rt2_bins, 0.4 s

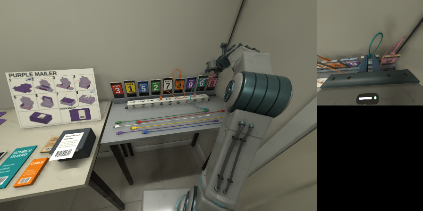R 701 -206 214, 78 10 -62, 12 -99 -1, 11. Head -2 38. Camera 10 147 464, 79 -3 -61, -3 -100 0

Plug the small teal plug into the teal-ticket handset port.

0 137 129 122 128 128 128 255 128 128
